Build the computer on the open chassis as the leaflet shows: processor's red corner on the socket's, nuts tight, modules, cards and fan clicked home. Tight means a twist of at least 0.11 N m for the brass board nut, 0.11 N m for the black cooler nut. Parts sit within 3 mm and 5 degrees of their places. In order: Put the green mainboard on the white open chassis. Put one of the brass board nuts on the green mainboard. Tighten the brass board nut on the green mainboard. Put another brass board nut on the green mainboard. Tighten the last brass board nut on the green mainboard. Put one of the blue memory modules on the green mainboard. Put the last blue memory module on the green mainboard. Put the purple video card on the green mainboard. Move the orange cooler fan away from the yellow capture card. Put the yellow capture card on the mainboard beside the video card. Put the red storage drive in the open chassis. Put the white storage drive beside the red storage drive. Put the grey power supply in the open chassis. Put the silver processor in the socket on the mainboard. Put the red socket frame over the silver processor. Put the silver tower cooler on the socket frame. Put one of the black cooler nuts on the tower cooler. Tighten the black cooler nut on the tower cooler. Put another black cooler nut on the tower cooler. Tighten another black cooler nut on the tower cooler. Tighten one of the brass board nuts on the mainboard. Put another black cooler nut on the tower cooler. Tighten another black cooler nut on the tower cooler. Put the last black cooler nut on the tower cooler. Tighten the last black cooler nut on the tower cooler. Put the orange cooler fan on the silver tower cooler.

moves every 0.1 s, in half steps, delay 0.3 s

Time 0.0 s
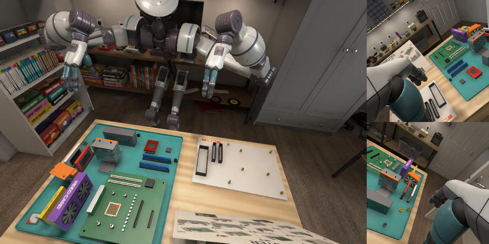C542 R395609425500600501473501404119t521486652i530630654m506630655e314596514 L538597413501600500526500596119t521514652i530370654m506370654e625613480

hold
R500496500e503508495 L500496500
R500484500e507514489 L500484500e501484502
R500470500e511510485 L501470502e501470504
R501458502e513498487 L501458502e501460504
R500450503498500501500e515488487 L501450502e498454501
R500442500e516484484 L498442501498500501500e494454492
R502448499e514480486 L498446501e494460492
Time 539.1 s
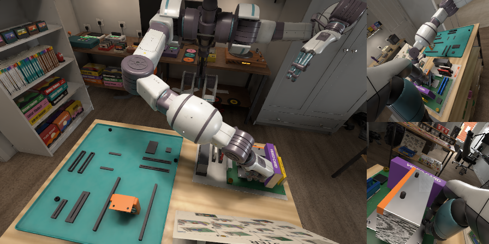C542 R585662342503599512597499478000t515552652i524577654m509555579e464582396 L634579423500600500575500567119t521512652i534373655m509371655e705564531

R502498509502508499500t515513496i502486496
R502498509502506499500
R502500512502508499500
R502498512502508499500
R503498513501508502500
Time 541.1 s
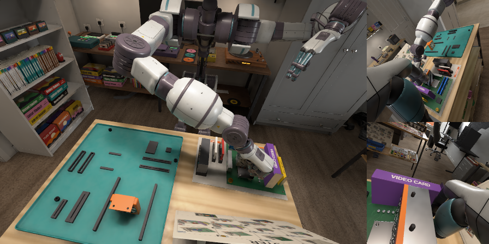C542 R585656343507599510584499446000t518559650i524572653m509556579e461564395 L635579423500600500575500567119t521512652i534373655m509371655e705564531

Ri500497501
Ri500494500
Ri501493499
Ri501493499
Rt500503499i501495498
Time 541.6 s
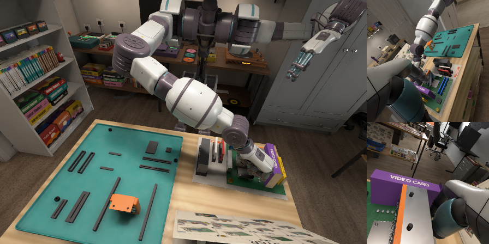C542 R585656343508599510584499446000t522552653i524573656m509554593e460564395 L634579423500600500575500567119t521512652i534373655m509371655e705564531

Rm500500496
Rt500504499
hold
Rm500500496
Rt500500499i500499500m500500498
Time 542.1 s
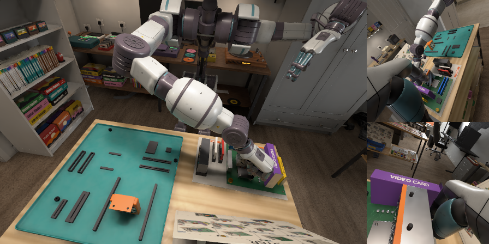C542 R585656343507599510584499446000t522552653i525568655m509555591e460564395 L634579423500600500575500567119t521512652i534373655m509371655e705564531

Rt500491500i499506500m500500501
Rt500483500i499512500m500500505
Rt500482501i498513500m500500506
Rm500500503
Rm500500502
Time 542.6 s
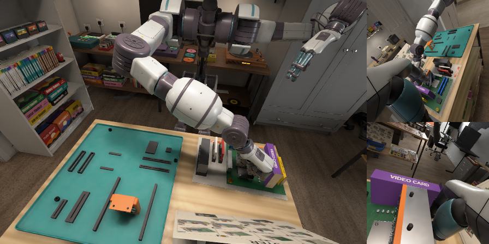C542 R585656343507599510584499446000t522548653i524571655m509554588e460564395 L634579423500600500575500567119t521512652i534373655m509371655e705564531

hold
hold
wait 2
R500500500501496502500
R500500500501490502500
R502502499500486500500
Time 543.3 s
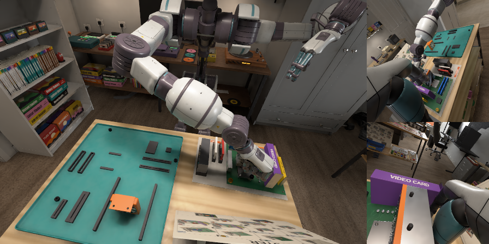C542 R585656343507599510584499446015t522533654i523583655m509554593e460564395 L634579423500600500575500567119t521512652i534373655m509371655e705564531

R500500497502484499500
R500500497503484500500
R500500497503484500500
R502500499503482500500
R500502500503482497500e508524501
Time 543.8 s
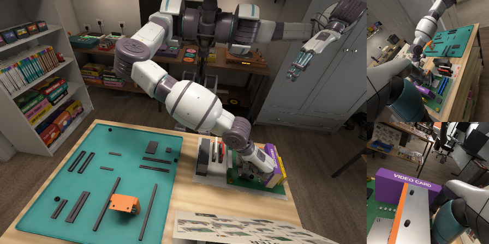C542 R585656343506599511589500455015t522533654i523583655m509554593e460568395 L634579423500600500575500567119t521512652i534373655m509371655e705564531

R502500499503482497500
R500500497503482500500
R502502499503482500500
R502500499503484497500
R499502498503484497500
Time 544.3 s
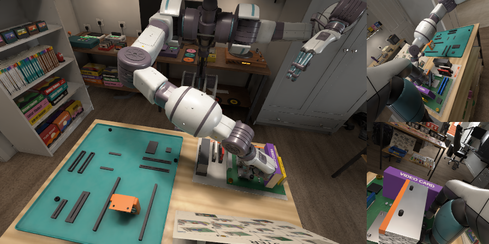C542 R585656343505599515595500470015t522533654i523583655m509554593e462575396 L634579423500600500575500567119t521512652i534373655m509371655e705564531

R499500498503482500500
R500506500503484500500
R502514499502488499500
R502522499502492499500
R500524500
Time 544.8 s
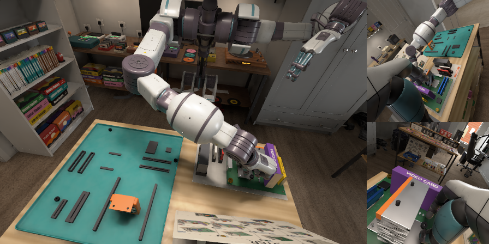C542 R585656342503598518599499486015t522533654i523583655m509554593e466582396 L634579423500600500575500567119t521512652i534373655m509371655e705564531

R500518500500490500500
R502508499500480500500
R504504499500472500500e539506496
R502504499500470500500
R502504499501478502500
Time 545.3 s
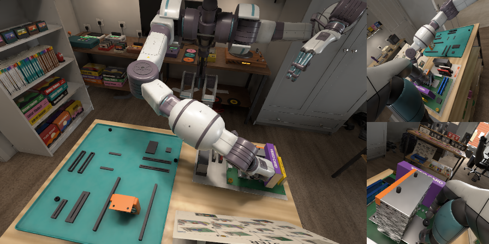C542 R585661342502598519600498497015t522533654i523583655m509554593e472588396 L634579423500600500575500567119t521512652i534373655m509371655e705564531

hold
R500504500t498500499
hold
Rt498502500i500499500
Rt499504500i500496500
